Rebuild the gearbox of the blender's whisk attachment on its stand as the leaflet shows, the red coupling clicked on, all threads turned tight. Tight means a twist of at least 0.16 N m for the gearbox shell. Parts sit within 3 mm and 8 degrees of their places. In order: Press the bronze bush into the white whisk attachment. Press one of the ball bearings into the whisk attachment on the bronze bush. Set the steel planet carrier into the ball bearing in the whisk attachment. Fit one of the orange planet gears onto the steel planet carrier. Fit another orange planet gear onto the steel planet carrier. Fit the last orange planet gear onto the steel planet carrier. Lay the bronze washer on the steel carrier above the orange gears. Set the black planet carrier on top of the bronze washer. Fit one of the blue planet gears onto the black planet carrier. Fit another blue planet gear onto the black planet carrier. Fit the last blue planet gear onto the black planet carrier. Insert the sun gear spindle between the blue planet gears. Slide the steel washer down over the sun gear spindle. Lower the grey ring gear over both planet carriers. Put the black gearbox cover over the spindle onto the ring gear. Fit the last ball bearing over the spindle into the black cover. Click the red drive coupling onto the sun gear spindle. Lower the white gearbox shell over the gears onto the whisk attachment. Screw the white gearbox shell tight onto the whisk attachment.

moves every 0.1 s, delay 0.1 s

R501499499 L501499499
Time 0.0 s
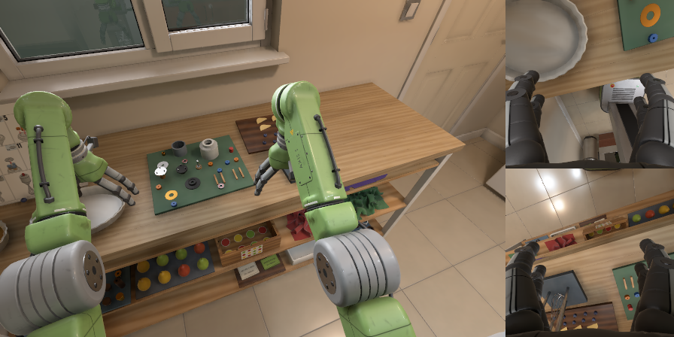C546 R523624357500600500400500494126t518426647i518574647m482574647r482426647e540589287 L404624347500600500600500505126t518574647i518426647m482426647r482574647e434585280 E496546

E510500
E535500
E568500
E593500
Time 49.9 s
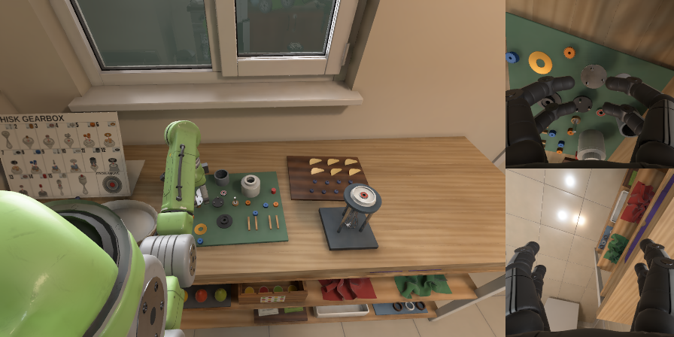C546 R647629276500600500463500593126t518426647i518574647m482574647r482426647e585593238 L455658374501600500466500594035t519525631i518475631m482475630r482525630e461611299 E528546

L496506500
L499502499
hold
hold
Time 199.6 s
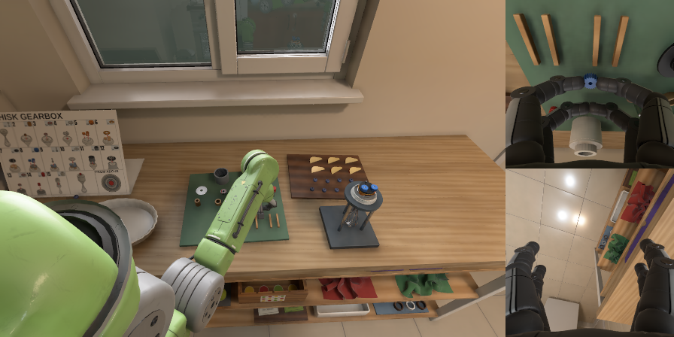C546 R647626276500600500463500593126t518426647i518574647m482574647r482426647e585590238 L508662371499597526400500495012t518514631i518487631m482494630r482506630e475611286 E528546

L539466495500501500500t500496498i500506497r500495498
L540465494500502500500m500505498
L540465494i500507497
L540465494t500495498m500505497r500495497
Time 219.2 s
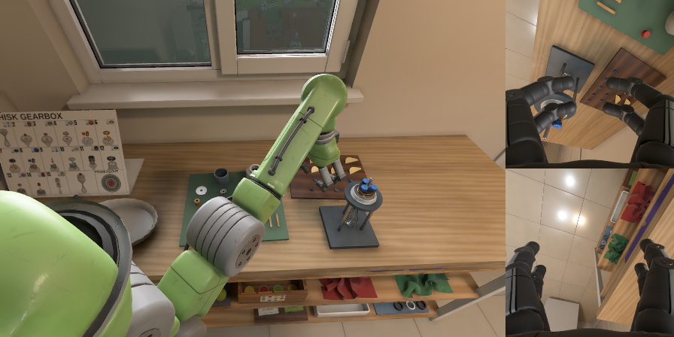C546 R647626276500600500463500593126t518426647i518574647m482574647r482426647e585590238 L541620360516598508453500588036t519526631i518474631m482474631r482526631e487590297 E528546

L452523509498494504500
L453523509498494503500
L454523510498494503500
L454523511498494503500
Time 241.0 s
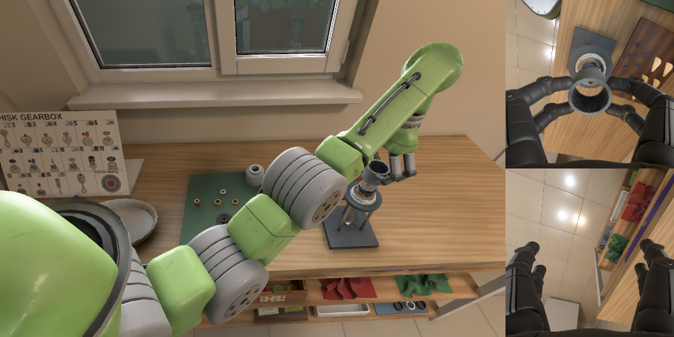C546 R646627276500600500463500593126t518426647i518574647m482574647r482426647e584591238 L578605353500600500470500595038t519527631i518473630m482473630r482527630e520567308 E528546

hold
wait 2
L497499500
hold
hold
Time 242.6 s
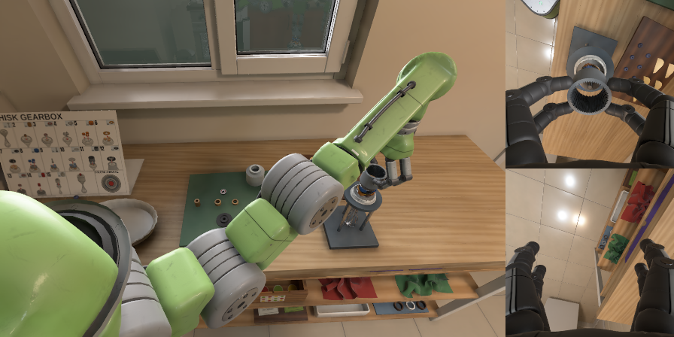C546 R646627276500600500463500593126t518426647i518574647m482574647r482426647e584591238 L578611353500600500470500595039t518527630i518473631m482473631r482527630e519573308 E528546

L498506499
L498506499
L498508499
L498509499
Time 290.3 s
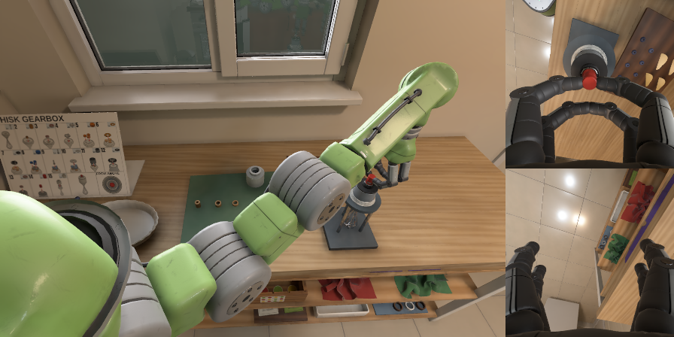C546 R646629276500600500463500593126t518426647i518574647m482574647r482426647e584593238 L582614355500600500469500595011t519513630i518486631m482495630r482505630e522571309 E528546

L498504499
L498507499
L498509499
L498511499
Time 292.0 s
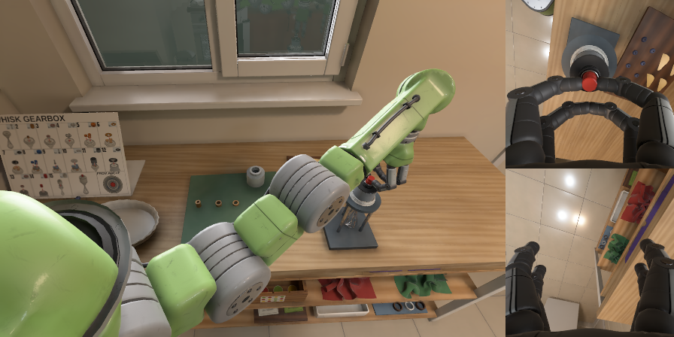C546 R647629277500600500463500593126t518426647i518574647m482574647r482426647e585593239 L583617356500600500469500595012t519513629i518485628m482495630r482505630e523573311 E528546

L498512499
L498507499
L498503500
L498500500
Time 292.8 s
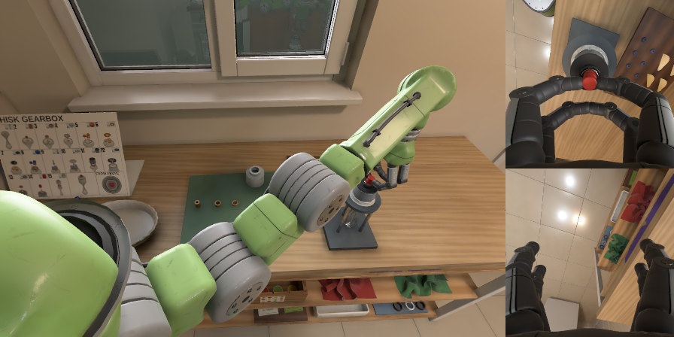C546 R646629276500600500463500593126t518426647i518574647m482574647r482426647e584592238 L582616355500600500469500595011t519513630i518486630m482495630r482505630e522572309 E528546

Lt499483488i500525482
L498499499
hold
hold
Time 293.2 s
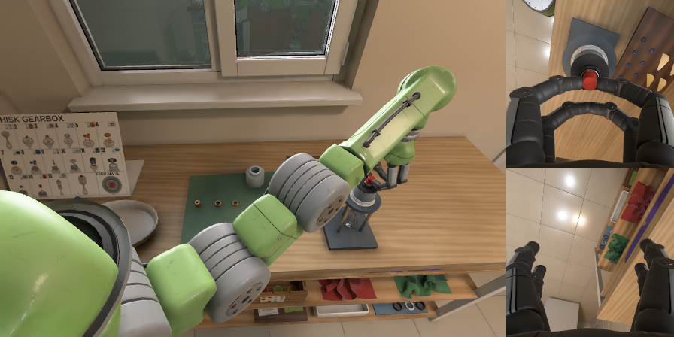C546 R646629276500600500463500593126t518426647i518574647m482574647r482426647e584593238 L582616355500600500469500595011t517513630i518486630m482495630r482505630e522572309 E528546

hold
Lt501491495i500514492m500514491r500486491
Lt501500500i500501500m500501500r500499500
Lt500501500i500499500m500499500r500501500
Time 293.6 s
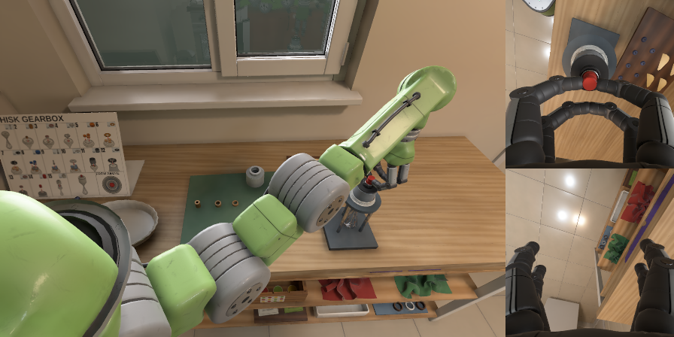C546 R646629276500600500463500593126t518426647i518574647m482574647r482426647e584593238 L582616355500600500469500595011t517513630i518486630m482495630r482505630e522572309 E528546

Lt500502500i500498500r500501500
Lt500502499m500499499r500501499
Lt500503499i500498499m500498499r500502499
Lt500507500i500493500m500489500r500511500
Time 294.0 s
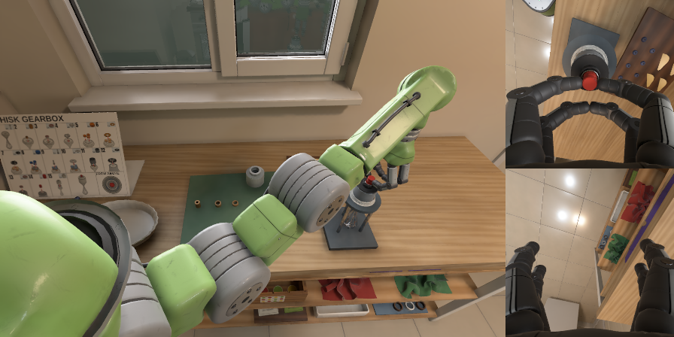C546 R646629276500600500463500593126t518426647i518574647m482574647r482426647e584593238 L582616355500600500469500595016t517516630i518484631m482493631r482507631e522572309 E528546

Lt501505500i500494500m500489500r500511500
Lt501501500i500497500r500509500
Lt501498500i500502500
hold
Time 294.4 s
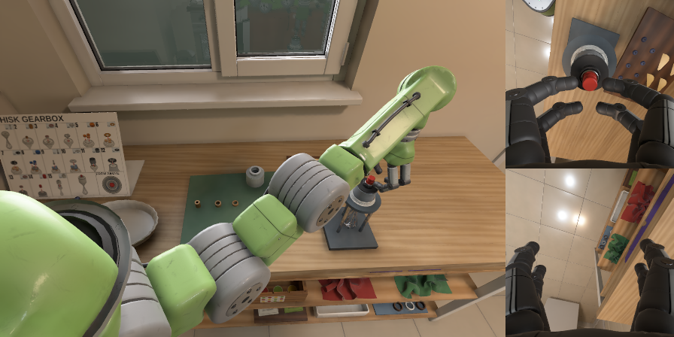C546 R646629276500600500463500593126t518426647i518574647m482574647r482426647e584593238 L582616355500600500469500595026t518520630i518478630m482482631r482518630e522572309 E528546

hold
L497490499t500502500i500499500m500497500r500503500
L493480500500498500500t500508500i500492500m500492500r500508500
L480478501500496500500t500509500m500491500r500509500e490494500
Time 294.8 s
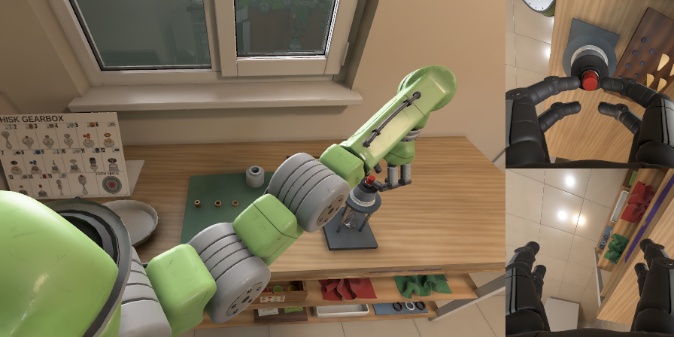C546 R646629276500600500463500593126t518426647i518574647m482574647r482426647e584593238 L582615355500600500469500595023t519519630i518480630m482481631r482519630e522571309 E528546

L465484502500494500500i500494500e480504499
L455497505500493500500i500497500r500503500
L451509507500492500500
L450517508500492501500
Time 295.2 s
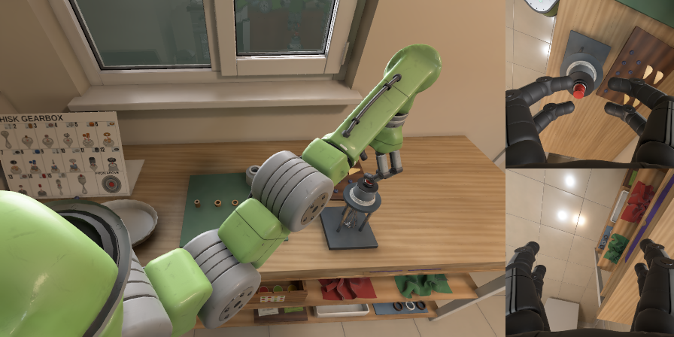C546 R646628276500600500463500593126t518426647i518574647m482574647r482426647e584592238 L570608356500600500462500592040t519528630i518473631m482472631r482528631e514570308 E528546

L452521508499492501500
L454523510499491501500
L456524513500490501500
L457526516500490501500
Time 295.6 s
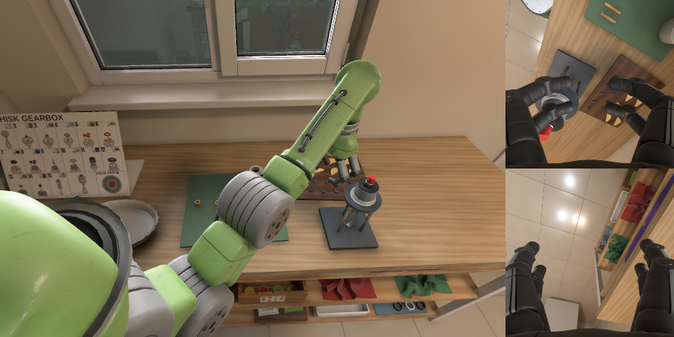C546 R647628276500600500463500593126t518426647i518574647m482574647r482426647e585592238 L547618361500600500449500586040t519529630i518472631m482472631r482528631e498582306 E528546

L459527518499491500500
L462526522500491500500
L463527525500490501500
L466526527500490501500
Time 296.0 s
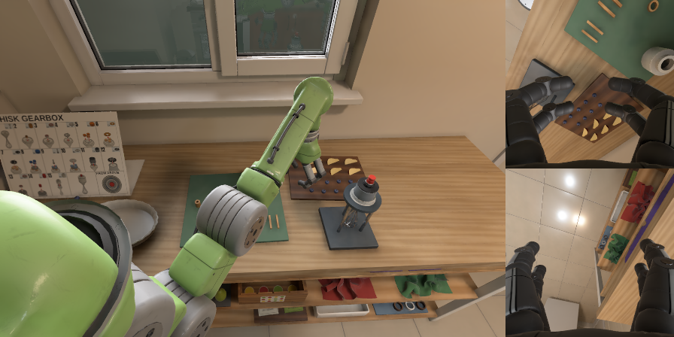C546 R647628276500600500463500593126t518426647i518574647m482574647r482426647e585592238 L530629371500600500437500577040t519529630i518472631m482472631r482528631e490591309 E528546

L468525529501490500500
L470524532501491500500
L472523534501492500500
L473522536501491500500
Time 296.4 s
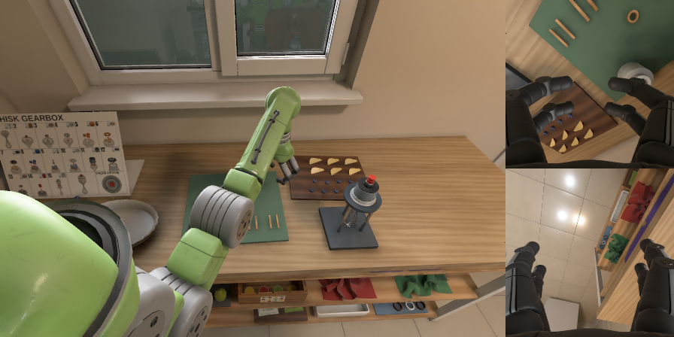C546 R647628276500600500463500593126t518426647i518574647m482574647r482426647e585592238 L518640382500600499427500568040t519529630i518472631m482472631r482528631e486595315 E528546

L474522537501492500500
L478520533501495500500
L482518527
L489515518
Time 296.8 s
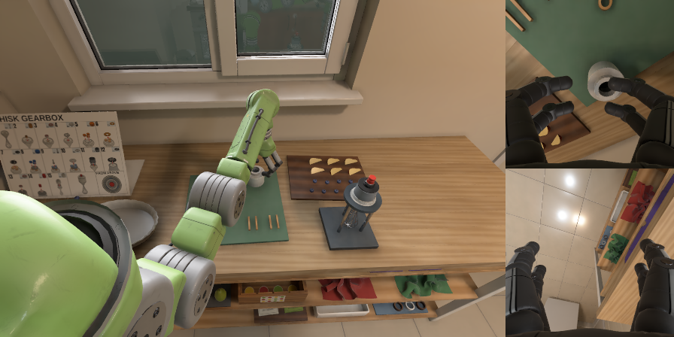C546 R647628276500600500463500593126t518426647i518574647m482574647r482426647e585592238 L507650398500600499420501560040t519529630i518472631m482472631r482528631e483596326 E528546

L495512509
L499506502
hold
hold
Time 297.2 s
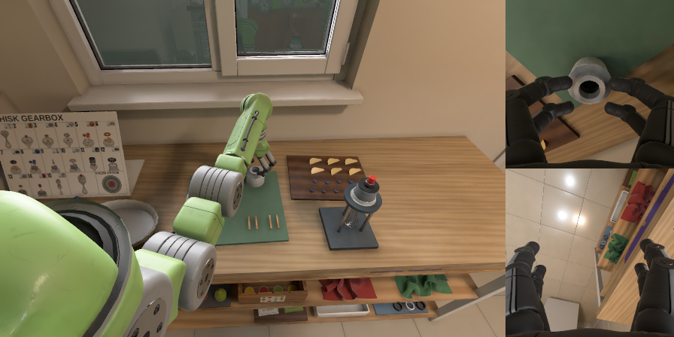C546 R647628276500600500463500593126t518426647i518574647m482574647r482426647e585592238 L504655403500600499420500560040t519529630i518472631m482472631r482528631e482597329 E528546

L499499499
L499500499
L499502499
L500504499
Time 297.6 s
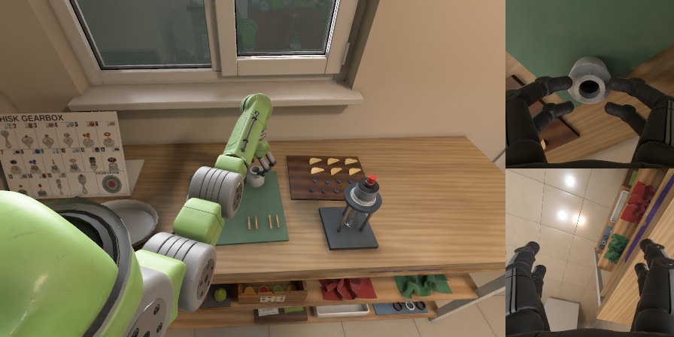C546 R647628276500600500463500593126t518426647i518574647m482574647r482426647e585592238 L504656404500600500420500560040t519529630i518472631m482472631r482528631e482597329 E528546

L500505498
L500506498
L499506499
L499505499
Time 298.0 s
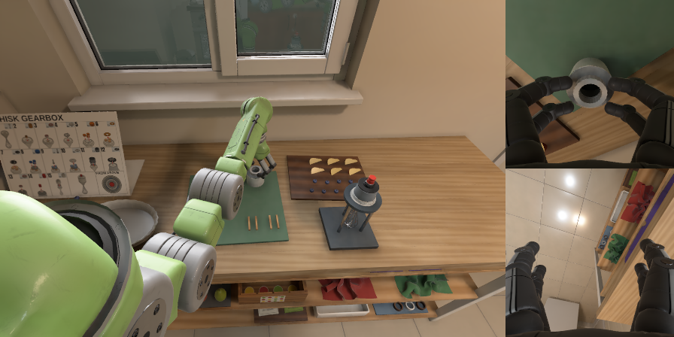C546 R647628276500600500463500593126t518426647i518574647m482574647r482426647e585592238 L504659403500600500420500560040t519529630i518472631m482472631r482528631e482598329 E528546

L499503499
L499502498
hold
hold
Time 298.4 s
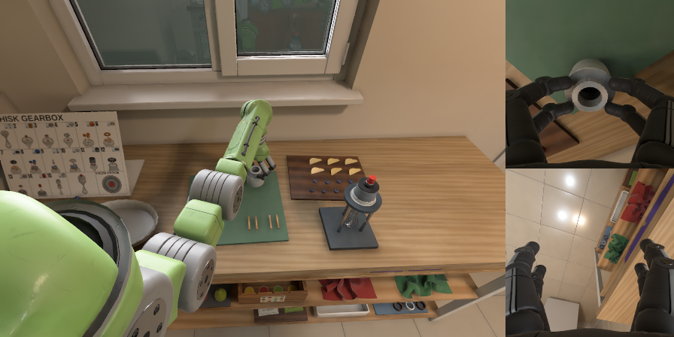C546 R647628276500600500463500593126t518426647i518574647m482574647r482426647e585592238 L504660403500600500420500560040t519529630i518472631m482472631r482528631e482599329 E528546

hold
hold
hold
L501499499
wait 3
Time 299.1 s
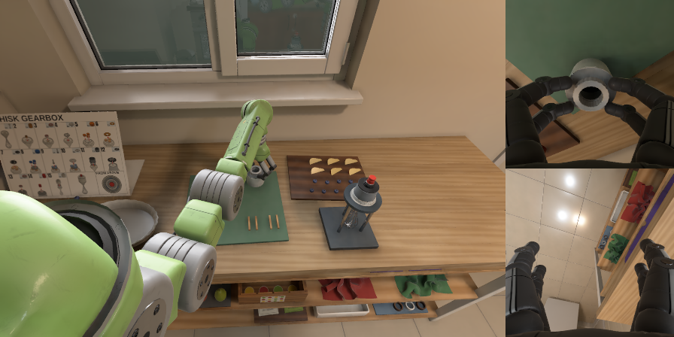C546 R647628276500600500463500593126t518426647i518574647m482574647r482426647e585592238 L505660403500600500420500560040t519529630i518472631m482472631r482528631e482599329 E528546

Lt500493500i500505500m500505500r500495500
hold
Li500505500m500505500r500495500
Li500505500m500505500r500495500
Li500505500m500505500r500495500
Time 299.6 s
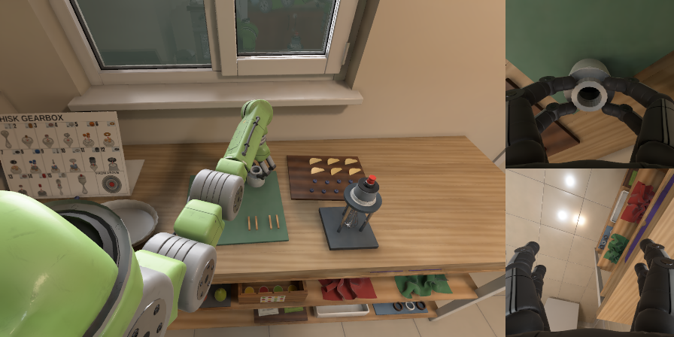C546 R647628276500600500463500593126t518426647i518574647m482574647r482426647e585592238 L505660403500600500420500560029t519522630i518477631m482477631r482523631e483599329 E528546

Lt500504500i500499500m500505500r500495500
Lt500501500i500502499m500503499r500498499
L499500499t500498499i500506497m500506497r500494497
Li500507497m500506496
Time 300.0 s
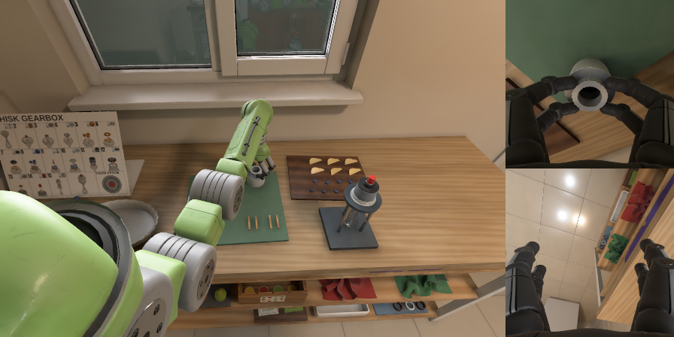C546 R647628276500600500463500593126t518426647i518574647m482574647r482426647e585592238 L505660403500600500420500560030t519524630i518478631m482479631r482522631e482599329 E528546

Lm500505497
hold
Li500505498
hold
L501494499500499500500
L504486499500497500500t500498499
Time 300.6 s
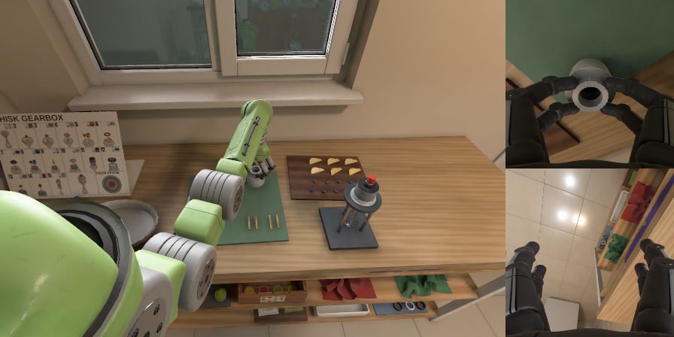C546 R647628276500600500463500593126t518426647i518574647m482574647r482426647e585592238 L505660403500600500420500560028t519523630i518479630m482480631r482522631e482599329 E528546

L512477498500491500500
L523470496500482500500
L532466495500476500500i500506498r500493497
L536466493500473500500t500497498i500507497m500506497r500492496
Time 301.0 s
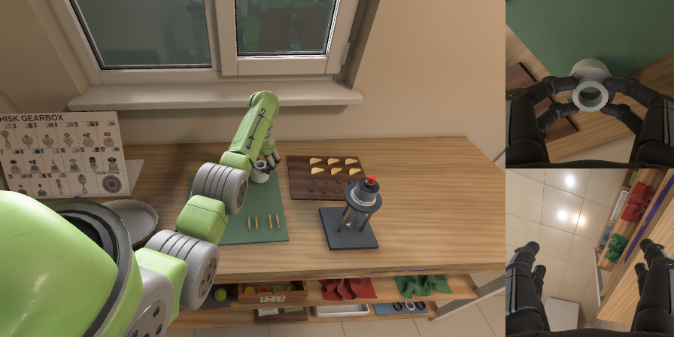C546 R647628276500600500463500593126t518426647i518574647m482574647r482426647e585592238 L511651403500600500412500547028t519523630i518479630m482480631r482522631e486593330 E528546

L537465491500472500500m500507497r500491496e520477500
L536465488500471499500i500508497e520483500
L535465486500471499500e520482499
L534465485500472500500e520480499
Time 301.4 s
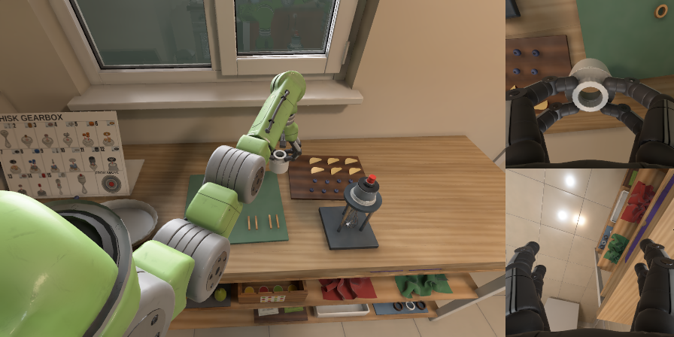C546 R646628276500600500463500593126t518426647i518574647m482574647r482426647e584592238 L529634399500600500400500501028t519523630i518479630m482480631r482522631e496581329 E528546

L534466483500472500500e520479499
L534466481500472499500e520480497
L533466479500472499500
L531466477499472500500e519478494
